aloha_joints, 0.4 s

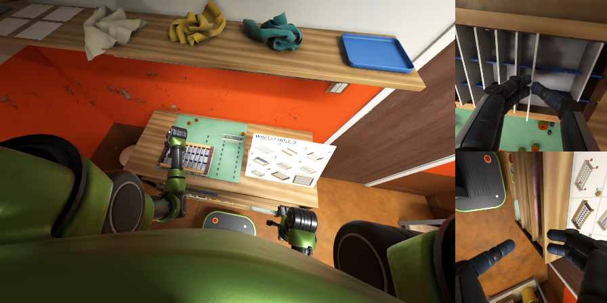R joints 1 -49 140 0 -109 -1, 186 -223 971, 38 0 -93, 93 -1 38, 45, tips 0 -32 130, 12 31 130, -12 30 130. L joints 16 4 89 -34 -83 -104, 472 386 890, 1 -8 -100, -1 100 -8, 0, tips 0 8 145, 12 -7 147, -12 -7 146. Torso joints 768. Base. Camera 94 12 1754, 45 8 -89, 18 -98 0
[0.277, 0.064, 1.558, -0.600, -1.451, -1.813, 0.00, 0.000, 0.008, 0.145, 0.012, -0.007, 0.147, -0.012, -0.007, 0.146, 0.019, -0.849, 2.446, -0.005, -1.905, -0.013, 0.36, 0.000, -0.032, 0.130, 0.012, 0.031, 0.130, -0.012, 0.030, 0.130, 0.768, 0.000, 0.000, 0.000]

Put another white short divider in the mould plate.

[0.277, 0.067, 1.519, -0.603, -1.420, -1.792, 0.00, 0.000, -0.001, 0.141, 0.012, 0.002, 0.144, -0.012, 0.000, 0.143, 0.019, -0.849, 2.446, -0.005, -1.905, -0.013, 0.36, 0.000, -0.032, 0.129, 0.012, 0.030, 0.130, -0.012, 0.030, 0.130, 0.768, 0.000, 0.000, 0.000]
